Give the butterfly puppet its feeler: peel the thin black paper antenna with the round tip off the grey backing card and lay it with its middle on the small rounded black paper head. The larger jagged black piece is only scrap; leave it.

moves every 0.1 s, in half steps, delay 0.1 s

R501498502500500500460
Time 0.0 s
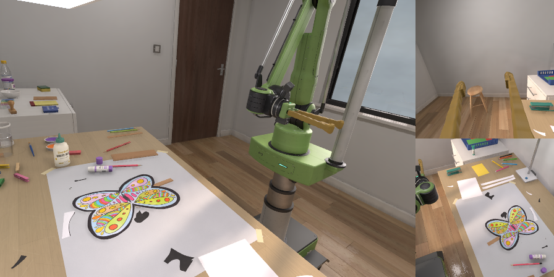C521 R599544411575507434434494425096e608438520

R490504491499504506460
R471516475497510512460
R451528462497514520460
R437534454496518526460
R429538454495520530460
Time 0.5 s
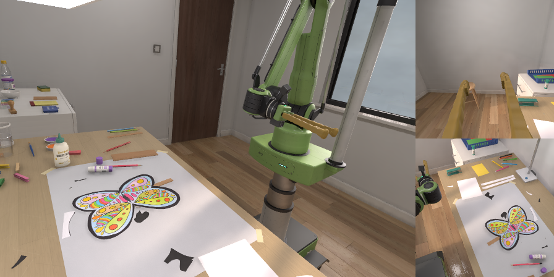C521 R589550404567514427429483432068e605439516

R421540453497520532460
R418540456496520534460
R417538458498520536466
R415538461498518536500
R415536468500516537500
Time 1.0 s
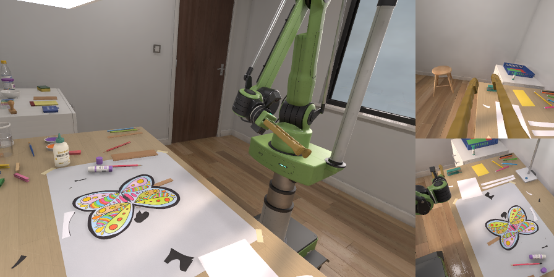C521 R567561392547529417428458445024e597441509

R415536470500516537500
R416532474501514539500
R415532478503512540500
R416532480503512538500
R418530483503510538500
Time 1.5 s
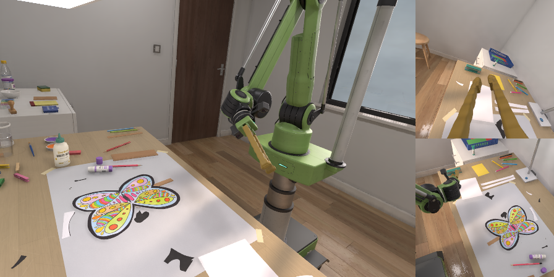C521 R543571385525542413441436452017e591443505

R419528487505508540500
R420526491507506541500
R423526494507504539500
R425526495510504537500
R425524497510502537500
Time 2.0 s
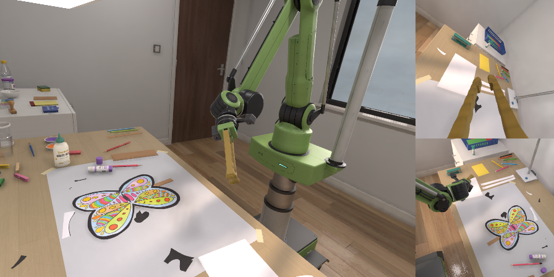C521 R521579382505552415465421449017e586445500

R428522500512500538500
R428522501514500538500
R431520504514498538500
R433520507514496536500
R435520507516496535500
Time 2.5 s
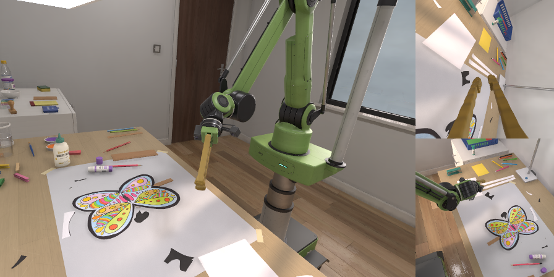C521 R501586382488560421494420440017e580448497

R439518506516494535500
R439516508516492535500
R438516510519492533500
R440514511519492533500
R442514511521492532500
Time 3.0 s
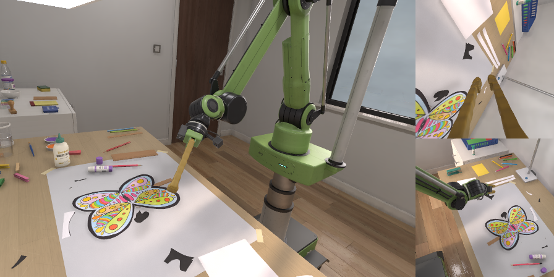C521 R484591384473566430523434429017e575451493

R443516513522490530500
R445512514522490530500
R443512513522490530500
R446512512524488530500
R447512516524488528500
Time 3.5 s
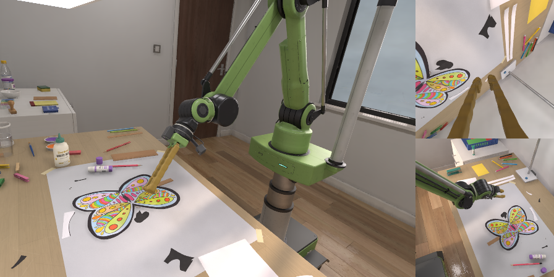C521 R468595387461571441546459421017e570454490

R449510517527488527500
R449510515527486525500
R449508515527486525500
R449508517527486523500
R451508517527486523500
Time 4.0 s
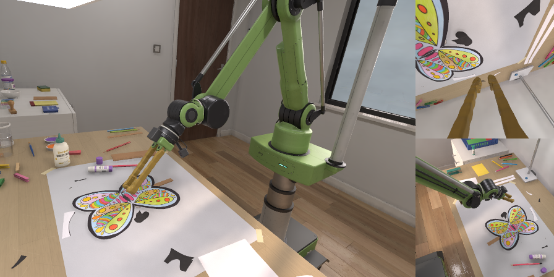C521 R454599391452574453563491423017e565457487

R451508517527486523500
R451508517528486521500
R453506518530486519500
R452504520530486519500
R453506518530486519500
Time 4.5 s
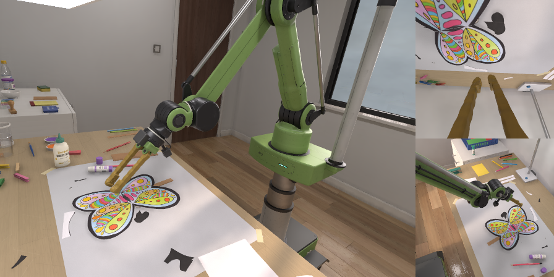C521 R440601396444575466572524435017e560461484

R454504520531486518500
R454502520531486516500
R454504520533486516500
R456504520534486514500
R458502521534486512500
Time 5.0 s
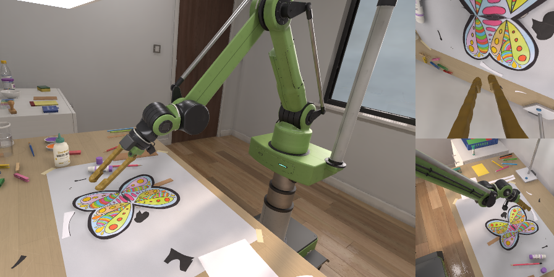C521 R427603401437575480574551457017e555466481

R457502525535486510500
R460504523535488510500
R461504526535488508500
R463504526535488506500
R464504529536488504500
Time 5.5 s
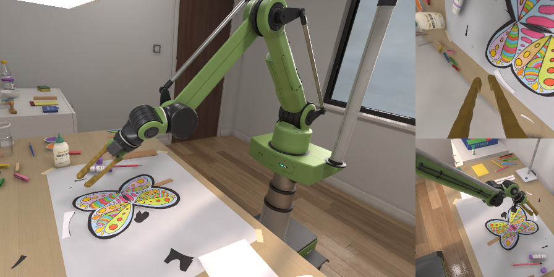C521 R416605408433574496574566486017e549472478

R464504529536490502500
R466504529537490500500
R470506530537490499500
R472506530538490497500
R475506529536492494500
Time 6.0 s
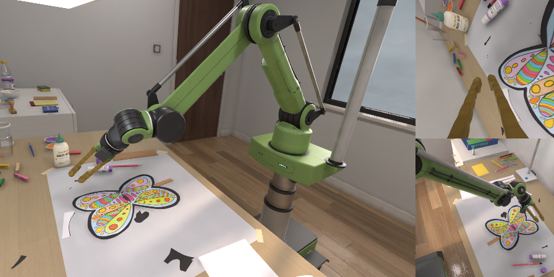C521 R407607416433573515574565517017e544478475

R477508529537492492500
R481508530535492490500
R482508531536492488500
R487510530536494486500
R489512528535494484500
